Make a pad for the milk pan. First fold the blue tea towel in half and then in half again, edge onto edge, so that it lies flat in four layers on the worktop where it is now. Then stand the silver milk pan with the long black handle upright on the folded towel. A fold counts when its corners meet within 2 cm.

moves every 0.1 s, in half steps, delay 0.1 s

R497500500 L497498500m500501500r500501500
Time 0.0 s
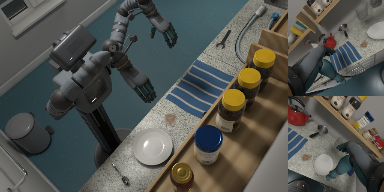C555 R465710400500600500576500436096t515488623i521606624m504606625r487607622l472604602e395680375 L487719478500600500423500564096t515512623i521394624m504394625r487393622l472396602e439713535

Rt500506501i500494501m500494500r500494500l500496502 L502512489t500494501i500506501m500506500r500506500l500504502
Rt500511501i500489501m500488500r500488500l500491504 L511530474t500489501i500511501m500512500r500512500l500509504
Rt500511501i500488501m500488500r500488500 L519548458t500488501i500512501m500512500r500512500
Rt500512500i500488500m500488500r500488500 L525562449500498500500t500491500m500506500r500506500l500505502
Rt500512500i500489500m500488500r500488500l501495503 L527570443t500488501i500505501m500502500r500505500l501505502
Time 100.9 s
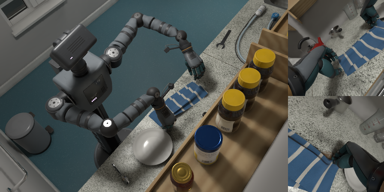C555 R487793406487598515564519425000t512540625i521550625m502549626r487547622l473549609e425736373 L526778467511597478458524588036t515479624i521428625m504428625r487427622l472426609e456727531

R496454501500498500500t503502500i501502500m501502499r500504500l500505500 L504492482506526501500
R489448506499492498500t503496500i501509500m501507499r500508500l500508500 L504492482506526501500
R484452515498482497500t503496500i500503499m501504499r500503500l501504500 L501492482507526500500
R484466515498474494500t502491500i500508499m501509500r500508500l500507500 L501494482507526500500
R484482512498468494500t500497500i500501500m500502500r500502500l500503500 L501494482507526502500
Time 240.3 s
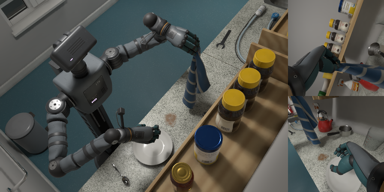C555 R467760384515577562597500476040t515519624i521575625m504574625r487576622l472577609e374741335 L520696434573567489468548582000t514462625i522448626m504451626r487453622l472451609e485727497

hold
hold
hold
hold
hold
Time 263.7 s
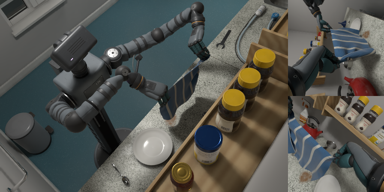C555 R487729400527596500589475463000t514544624i522550626m504545624r487547621l472549610e404698361 L533729456543573447564517575000t514461625i522447626m503452626r488454621l472451609e481735506

R494498499
hold
hold
hold
hold
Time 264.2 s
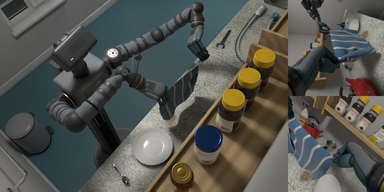C555 R487729400526596500589476462000t514544624i522550626m504545624r487547621l472549610e403698361 L533729456544572446566515574000t514461625i522447626m503452626r488454621l472451609e481735506

hold
hold
hold
hold
hold
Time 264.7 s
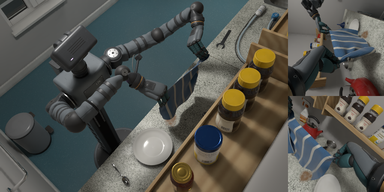C555 R487729400526596500589476463000t514544624i522550626m504545624r487547621l472549610e404698361 L533729456543572446566515574000t514461625i522447626m503452626r488454621l472451609e481735506

hold
hold
R493486498494502499500 L487504490504498505500
R489472496488504501500 L481510477507494510500
R488456494481506502500 L471516467510492513500
R487448492477508502500 L463520457515492516500
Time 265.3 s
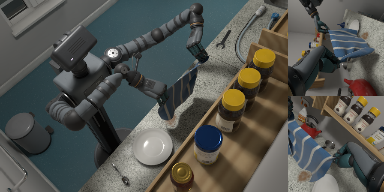C555 R486726400526596496589474462000t514544624i522550626m504545624r487547621l472549610e403695363 L531730454542575449564516576000t514461625i522447626m503452626r488454621l472451609e481736507

R487442492477508502500 L460522453516490518500
R487440492475508503500 L459522448515490521500
R486438491472508503500 L458524447517490522500
R487440492472508503500 L459524448515488521500
R487442492474508502500 L460524450514490519500e510500483
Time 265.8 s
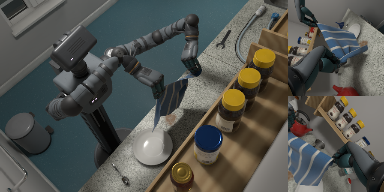C555 R483710397522593471587468462000t514545624i522550626m504544624r487547621l472549610e402686374 L521737441531589465554514583000t514461625i522447627m503452626r488454621l472451609e482738505

R487446492476508501500 L463522453514490519500e512502476
R488454491478508501500 L466518461512492516500e514506472
R490460493483506500500 L472518466511494514500e511504477
R492468496486504501500 L478514474508494511500e508502481
R492476496488504501500 L481510482506496508500
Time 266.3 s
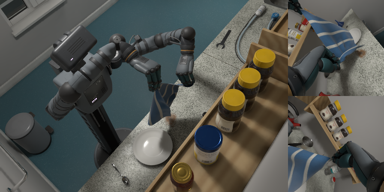C555 R481696394517585451585462464000t515545624i522550626m504544624r487547621l472549610e401681384 L511743430517596480544511589000t515461625i522447627m503452626r488454621l472451609e485739499

R493486498 L488506491
R493492498
L497500500
R494498499
L498500501500500500500t506461479r500503498
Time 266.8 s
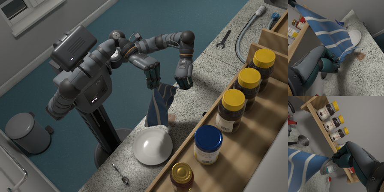C555 R480692393515583446585461464000t515545624i522550626m504544624r487547621l472549610e401680386 L509744427514597482542510590000t515461625i522447627m503452626r488454621l472451609e485739497

Lt504472487i497516493m502503496r499496500l499494501
Lt501497497i499495500m500488501r499487501l498486501
Lt501515499i500483499m500480499r499478501l499478501
Lt501520500i502482500m501483499r500482501l501484500
Lt500520501i501483499m501486499r501491499l501491499
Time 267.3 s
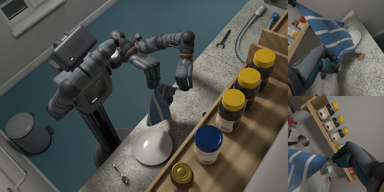C555 R480692393515583446585461464000t515545624i522550626m504544624r487547621l472549610e401680386 L509745427513598482541511590006t515461623i520441626m503441626r487442622l470438610e485739497

Lt500509500i500493499m501493500r501492500l502494499
Lt500502500i500499499m500497500
Lt500499500r500495500
hold
hold
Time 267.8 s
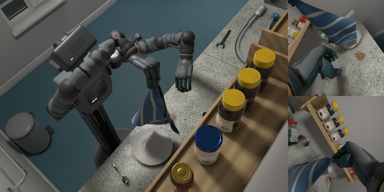C555 R480692393515583446585461464000t515545624i522550626m504544624r487547621l472549610e401680386 L509745427514598482542510590037t515480624i521427625m504427625r488427622l473426609e485739497

hold
L500498503502494506500
L505498506505488514500
L509498508507486520500
L510498510508482524500
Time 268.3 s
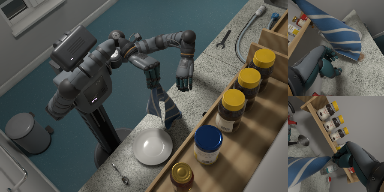C555 R480692393515583446585461464000t515545624i522550626m504544624r487547621l472549610e401680386 L510745428509598485537511592037t515479624i521427625m504427625r488427621l473425609e486739497

L510498510509480526500
L508498511510480527500
L507500510510480527500
L508502507509480526500
L506504505509480526500
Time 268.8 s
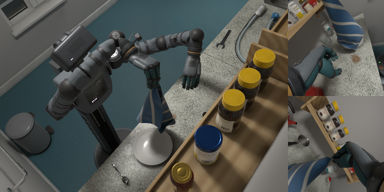C555 R480692393515583446585461464000t515545624i522550626m504544624r487547621l472549610e401680386 L513745432486599493517509598037t515479624i521427625m504427625r488427621l473425609e487737493

L505506506507480527500
L504510505502480526500
L502512503496480528500
L500514503493478528500
L497516500493480528500
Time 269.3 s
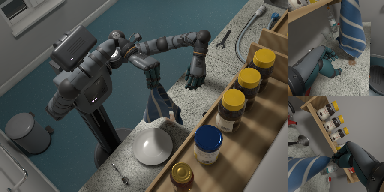C555 R480692393515583446585461464000t515545624i522550626m504544624r487547621l472549610e401680386 L514747433461592492495507600037t515479624i521427625m504427625r488427621l473425609e488738491

L496518498493480528500
L494520495493480528500
L491522494493480528500
L491524494495480526500
L490524493493480525500
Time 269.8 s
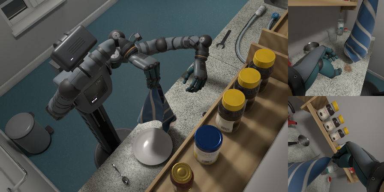C555 R480692393515583446585461464000t515545624i522550626m504544624r487547621l472549610e401680386 L513752431441577477474509596037t515479624i521427625m504427625r488427621l473425609e485744497

L490524493493480528500
L490524493493480528500
L491522494493480528500
L491522494493482525500e485504524
L491520494495484521500
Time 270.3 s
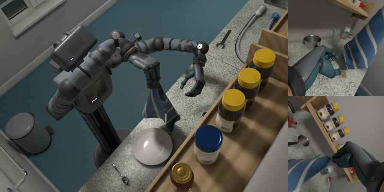C555 R480692393515583446585461464000t515545624i522550626m504544624r487547621l472549610e401680386 L511758429429558460454504589037t515479624i521427625m504427625r488427621l473425609e481748504

L492516496496486518500
L493510498497490512500
L494504499499496506500
hold
L494500499500500500500
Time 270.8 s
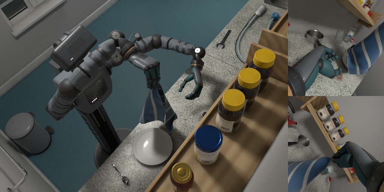C555 R480692393515583446585461464000t515545624i522550626m504544624r487547621l472549610e401680386 L510761428426546451444500583037t515479624i521427625m504427625r488427621l473425609e478748509

hold
hold
L497498500
hold
hold
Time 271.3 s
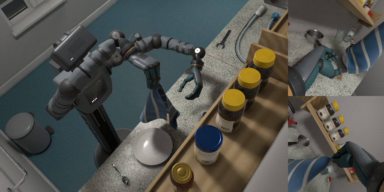C555 R480692393515583446585461464000t515545624i522550626m504544624r487547621l472549610e401680386 L510761428426546450444500583037t515479624i521427625m504427625r488427621l473425609e478748509

hold
hold
hold
hold
hold
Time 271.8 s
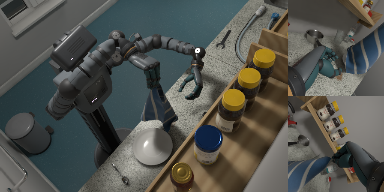C555 R480692393515583446585461464000t515545624i522550626m504544624r487547621l472549610e401680386 L510761428426546451444500583037t515479624i521427625m504427625r488427621l473425609e478748509

hold
hold
hold
hold
hold
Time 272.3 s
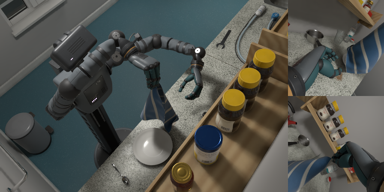C555 R480692393515583446585461464000t515545624i522550626m504544624r487547621l472549610e401680386 L510761428426546451444500583037t515479624i521427625m504427625r488427621l473425609e478748509

hold
hold
hold
hold
hold
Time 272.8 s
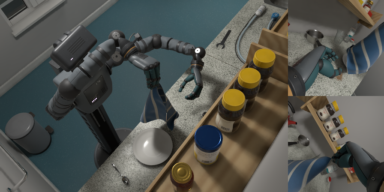C555 R480692393515583446585461464000t515545624i522550626m504544624r487547621l472549610e401680386 L510761428426546451444500583037t515479624i521427625m504427625r488427621l473425609e478748509

hold
hold
hold
hold
hold
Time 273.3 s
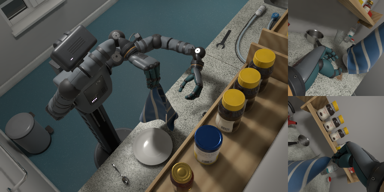C555 R480692393515583446585461464000t515545624i522550626m504544624r487547621l472549610e401680386 L510761428426546451444500583037t515479624i521427625m504427625r488427621l473425609e478748509

hold
hold
hold
hold
hold
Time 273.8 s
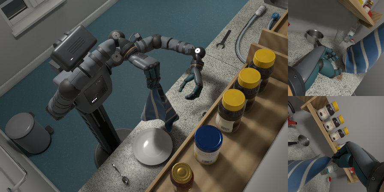C555 R480692393515583446585461464000t515545624i522550626m504544624r487547621l472549610e401680386 L510761428426546451444500583037t515479624i521427625m504427625r488427621l473425609e478748509

hold
hold
hold
hold
hold
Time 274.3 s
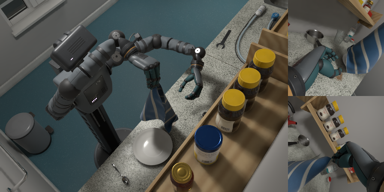C555 R480692393515583446585461464000t515545624i522550626m504544624r487547621l472549610e401680386 L510761428426546451444500583037t515479624i521427625m504427625r488427621l473425609e478748509

hold
hold
hold
hold
hold
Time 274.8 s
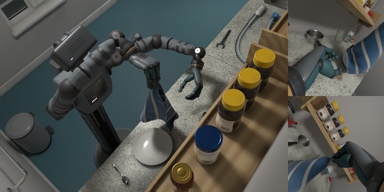C555 R480692393515583446585461464000t515545624i522550626m504544624r487547621l472549610e401680386 L510761428426546451444500583037t515479624i521427625m504427625r488427621l473425609e478748509

hold
hold
hold
Re499498508
Re492492513
Re492490516
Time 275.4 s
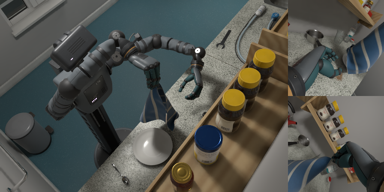C555 R480693393515583446585461464000t515545624i522550626m504544624r487547621l472549610e400679387 L510761428426546451444500583037t515479624i521427625m504427625r488427621l473425609e478748509

R496498501500496500500
R493500500500488500500
R492500499500478500500
R490500500500472500500
R488500501502468499500
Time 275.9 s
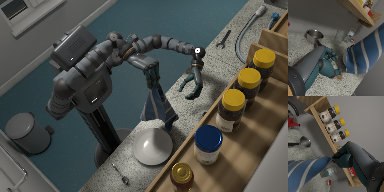C555 R480692393520583447588461472000t515545624i522550626m504544624r487547621l472549610e396678384 L510761428426546451444500583037t515479624i521427625m504427625r488427621l473425609e478748509

R488498504500468500500
R490498503500468500500
R490500503500466500500
R490500500500466500500
R490498500500468500500
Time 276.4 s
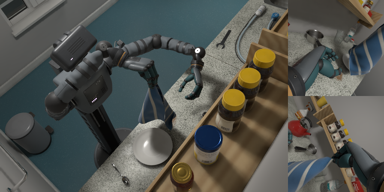C555 R478692394535583456592461500000t514545624i522550626m504544624r487547621l472549610e390680371 L510761428426546450444500583037t515479624i521427625m504427625r488427621l473425609e478748509

R490498500500468500500
R491500502502468499500
R490500503503468500500
R490498500500466500500
R490500500500468500500
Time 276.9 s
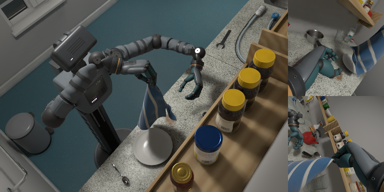C555 R477692395547583470588461528000t514545624i522550626m504544624r487547621l472549610e387686360 L510761428426546451444500583037t515479624i521427625m504427625r488427621l473425609e478748509

R490500500500472500500
R492500506500474500500e522536479
R490502507502480499500e556566478
R492500499503490498500e562572484
hold
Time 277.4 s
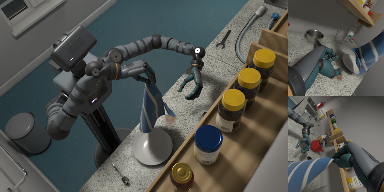C555 R476692397554583483577460550000t514545624i522550626m504544624r487547621l472549610e392697352 L510761428426546451444500583037t515479624i521427625m504427625r488427621l473425609e478748509

R493498498
hold
hold
hold
R499500498
